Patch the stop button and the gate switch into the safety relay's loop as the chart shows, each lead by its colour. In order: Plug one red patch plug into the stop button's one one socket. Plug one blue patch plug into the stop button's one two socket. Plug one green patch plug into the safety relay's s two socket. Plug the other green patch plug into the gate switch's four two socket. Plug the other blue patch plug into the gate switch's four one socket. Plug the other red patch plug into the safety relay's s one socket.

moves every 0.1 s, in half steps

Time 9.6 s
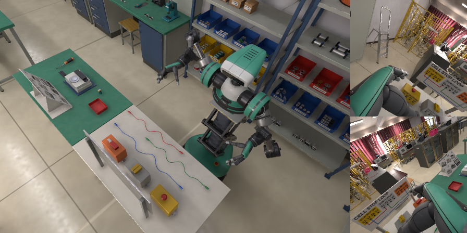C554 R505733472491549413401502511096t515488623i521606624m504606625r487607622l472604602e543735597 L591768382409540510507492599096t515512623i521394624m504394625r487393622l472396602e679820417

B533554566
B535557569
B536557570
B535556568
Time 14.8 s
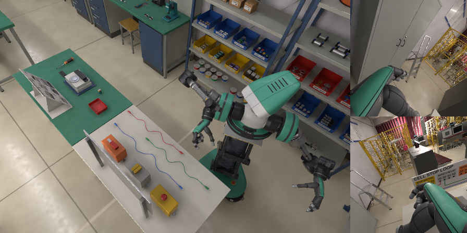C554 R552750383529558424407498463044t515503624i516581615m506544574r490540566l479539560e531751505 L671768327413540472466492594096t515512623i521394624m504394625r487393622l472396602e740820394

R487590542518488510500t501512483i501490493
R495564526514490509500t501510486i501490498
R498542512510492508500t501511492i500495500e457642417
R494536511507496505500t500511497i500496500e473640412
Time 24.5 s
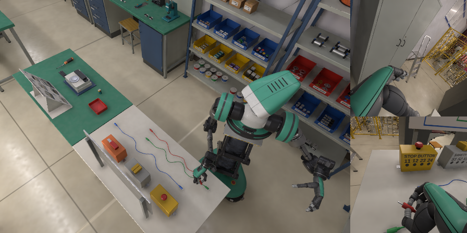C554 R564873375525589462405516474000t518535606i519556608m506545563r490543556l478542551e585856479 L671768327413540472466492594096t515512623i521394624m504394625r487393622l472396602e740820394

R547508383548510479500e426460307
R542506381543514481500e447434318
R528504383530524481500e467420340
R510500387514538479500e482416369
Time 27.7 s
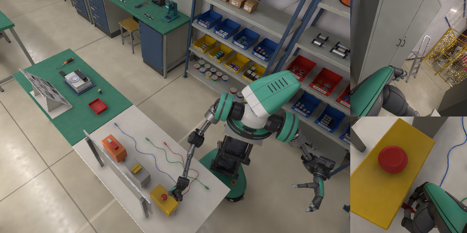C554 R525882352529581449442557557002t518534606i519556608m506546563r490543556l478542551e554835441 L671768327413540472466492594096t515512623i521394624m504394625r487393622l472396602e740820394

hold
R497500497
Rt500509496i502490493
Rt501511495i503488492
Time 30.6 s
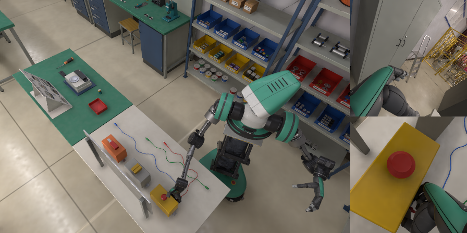C554 R522882350529581449442557557003t518534606i518558609m506546563r490543556l478542551e554833439 L671768327413540472466492594096t515512623i521394624m504394625r487393622l472396602e740820394

R505482515t500497500i500503500
R510464527500498500500t499494501i499507499m500499502r500499501l500499501
R520448547499494502500t499492501i499511499m500498506r500499502e484520547
R530444559500488506500t499495501i499508500m500498507r500498506l501498505e481522561
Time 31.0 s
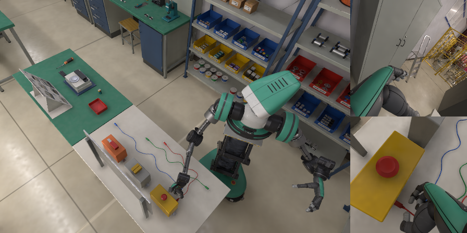C554 R525874357529581449439557555014t518527607i518566608m506544566r490542557l478541552e552835445 L671768327413540472466492594096t515512623i521394624m504394625r487393622l472396602e740820394

R525460551501474515500t499498499m500499507r500499504l500499504
R514482532500458523500m500500506r500498507l501498506
R507496522498452529500l500499504
R505498517496450528500r500499505l501499504
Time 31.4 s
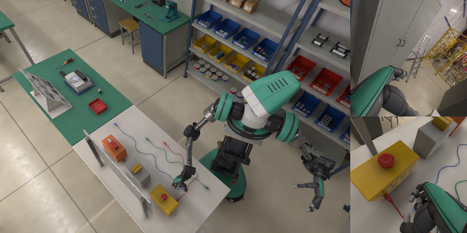C554 R528870364527586457416544534015t517526606i517568608m506544573r490540564l479539558e548838457 L671768327413540472466492594096t515512623i521394624m504394625r487393622l472396602e740820394

R505500517495450528500m500500501r500500502
R504504518495450528500
R505506521497450527500
R504508518500450525500
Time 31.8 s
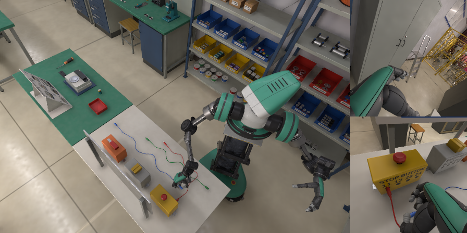C554 R529871368524590465403525498015t517526606i517568608m506543574r490540566l479539560e543837468 L671768327413540472466492594096t515512623i521394624m504394625r487393622l472396602e740820394

R505510517500450525500
R505512517500450523500e473474548
R505514517505450523500
R503516516507450522500
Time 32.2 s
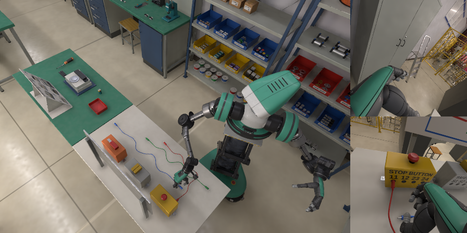C554 R530873372519595475408509462015t517526606i517568608m506543574r490540566l479539560e537832477 L671768327413540472466492594096t515512623i521394624m504394625r487393622l472396602e740820394

R505518517510448520500
R505520515510448518500
R504532512511454517500
R502544511512460515500
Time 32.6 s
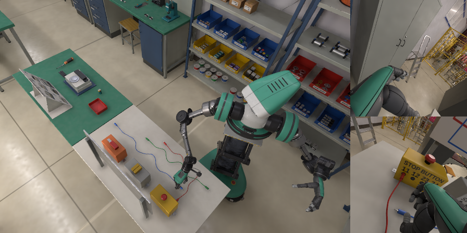C554 R531880375512599489426502433015t517526606i517568608m506543574r490540566l479539560e533827482 L671768327413540472466492594096t515512623i521394624m504394625r487393622l472396602e740820394

R502548507508476507500
R501544503
R502528501
hold
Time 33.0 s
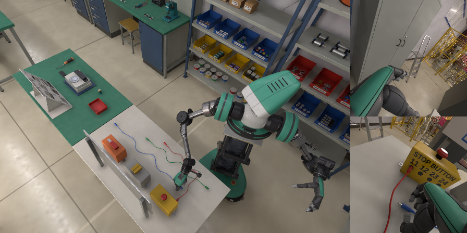C554 R531887376511599492431502428015t517526606i517568608m506543574r490540566l479539560e534828482 L671768327413540472466492594096t515512623i521394624m504394625r487393622l472396602e740820394

hold
hold
R498500499
R494504498
R492506497
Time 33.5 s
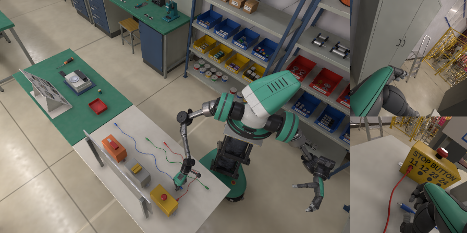C554 R530888376511599492431502428015t517526606i517568608m506543574r490540566l479539560e534828481 L671768327413540472466492594096t515512623i521394624m504394625r487393622l472396602e740820394

R494506498
R494506500498500499500
R492506499
R494508500
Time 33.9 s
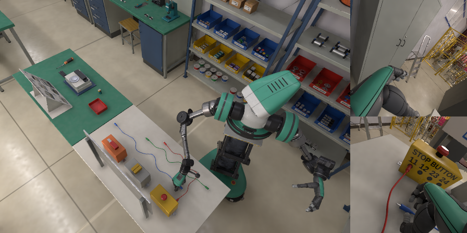C554 R529889375511599491431502428015t517526606i517568608m506543574r490540566l479539560e535828481 L671768327413540472466492594096t515512623i521394624m504394625r487393622l472396602e740820394

R498508499
R500510500
R500510500
R500510500
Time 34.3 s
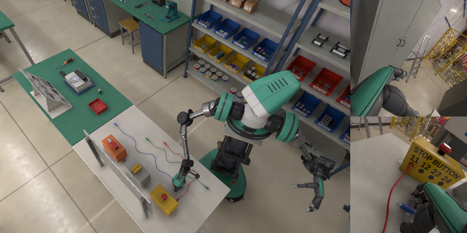C554 R529891375511599491431502428015t517526606i517568608m506543574r490540566l479539560e535829481 L671768327413540472466492594096t515512623i521394624m504394625r487393622l472396602e740820394

R500510500
R500512500
R500512500
R502510501
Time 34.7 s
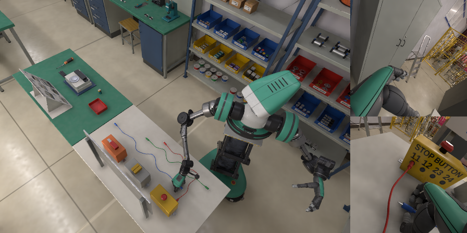C554 R528893375511599491431501428015t517526606i517568607m506543574r490540566l479539560e536830481 L671768327413540472466492594096t515512623i521394624m504394625r487393622l472396602e740820394

R502498501
hold
hold
R500500500
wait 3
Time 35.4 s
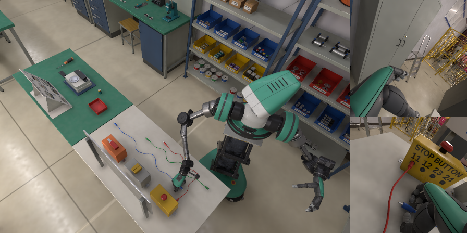C554 R528893375511599491431502428015t517526606i517568608m506543574r490540566l479539560e536830481 L671768327413540472466492594096t515512623i521394624m504394625r487393622l472396602e740820394

R500502500
Ri499500499
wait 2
Rt501505500i501496500
hold
Ri500496501
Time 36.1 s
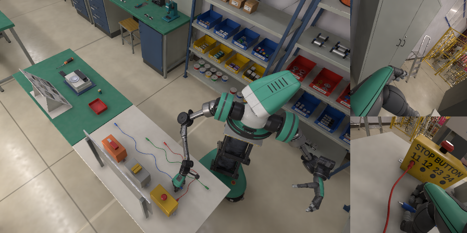C554 R528893375511599491431502428009t518530606i518565607m506543574r490540566l479539560e536830481 L671768327413540472466492594096t515512623i521394624m504394625r487393622l472396602e740820394

Ri500496500
Ri500496500
Rt500501500i501495500
Rt500502500i501496500
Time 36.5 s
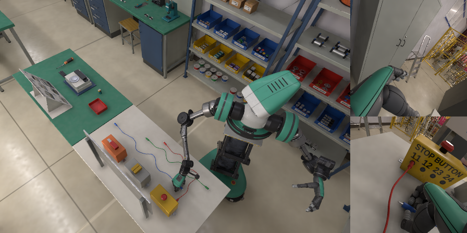C554 R528893375511599491431502428005t518532606i518560607m506543574r490540566l479539560e536830481 L671768327413540472466492594096t515512623i521394624m504394625r487393622l472396602e740820394

Rt500503500i501496500
Rt500503500i500496500
Rt500501500i500498500
Rt501505497i501495497m500500499r500500499l500500499
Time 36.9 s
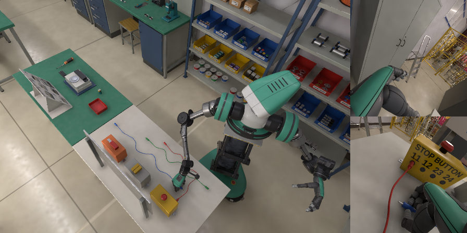C554 R529893375511599491431502428003t518533606i519558608m506543574r490540566l479539560e536830481 L671768327413540472466492594096t515512623i521394624m504394625r487393622l472396602e740820394

Rt501512493i502489493m500500497r500500497l500500498
Rt502518489i503484489l501500497
Rt502516491i503485491m500500497r500500497
Rt502517491i503484491m500500497r500500497l501501497
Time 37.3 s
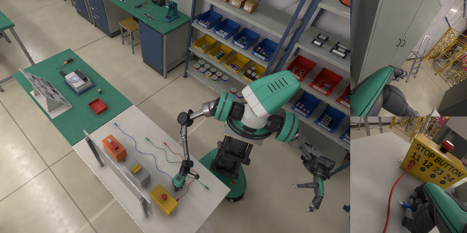C554 R529893375511599491431502428000t518535605i519557606m506544571r490540562l479539557e536830481 L671768327413540472466492594096t515512623i521394624m504394625r487393622l472396602e740820394

Rm500500497r500500497
Ri503484490m500500497r500500497l500500498
Rm500500497r500500497l500500498
hold
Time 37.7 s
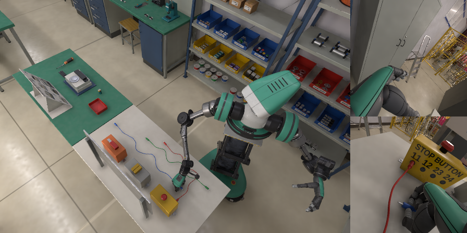C554 R529893375511599491431502428000t517535605i519556607m506544567r491540559l479539554e536830481 L671768327413540472466492594096t515512623i521394624m504394625r487393622l472396602e740820394

Rm500500497r500501498l500501498
hold
hold
R500474500m500501498r499501499l500501499
R500450500499506497500
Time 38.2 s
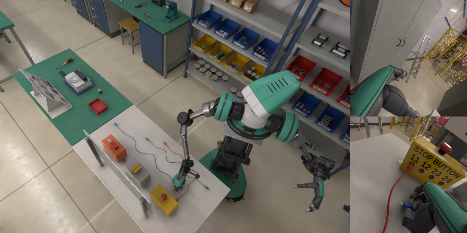C554 R529892375511599491431502428000t517535605i519556607m506544564r490541557l479540552e535830481 L671768327413540472466492594096t515512623i521394624m504394625r487393622l472396602e740820394

R500444500496524492500
R501456498495542485500r500501499l500501499
R502466494493552478500
R502474494493556477500
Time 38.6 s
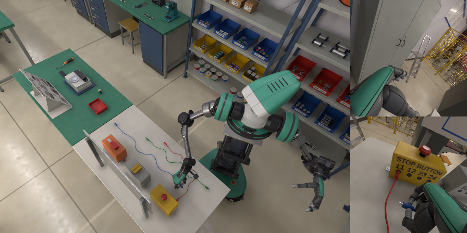C554 R529881374519596482412509453000t517535605i519556607m506545563r490542556l478542551e536831480 L671768327413540472466492594096t515512623i521394624m504394625r487393622l472396602e740820394

R502480494496556475500
R502484494498556476500e519522469
R502488494500556475500e521520465
R502488494500556475500e524520462
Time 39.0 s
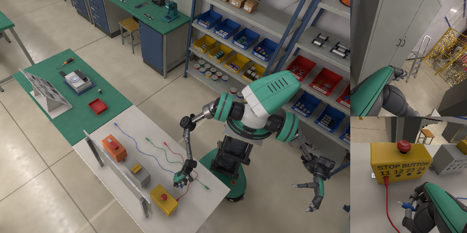C554 R530878373527592470404526492000t517536605i519556607m506545563r490542556l478542551e541836475 L671768327413540472466492594096t515512623i521394624m504394625r487393622l472396602e740820394

R502492494503556473500e525518460
R503494492505556474500
R505496493505554474500
R505498493503554473500
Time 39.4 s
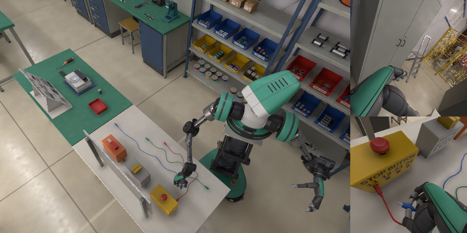C554 R530877371530587460415544530000t517536605i519556607m506545563r490542556l478542551e547840466 L671768327413540472466492594096t515512623i521394624m504394625r487393622l472396602e740820394

R504502495504554472500
R501506492504552472500
R482516473503542478500
R461526453503528486500
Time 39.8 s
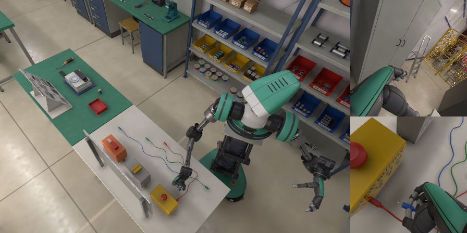C554 R529879368531582452438555555000t517536605i519556607m506545563r490542556l478542551e552841457 L671768327413540472466492594096t515512623i521394624m504394625r487393622l472396602e740820394

R456520451500514494500
R461510461
R478502479
R492498493
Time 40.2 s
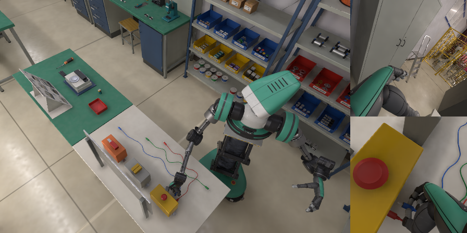C554 R522882360530581450444557559000t517536605i519556607m506545563r490542556l478542551e552837447 L671768327413540472466492594096t515512623i521394624m504394625r487393622l472396602e740820394

hold
hold
R509500510500502500500
R519502519
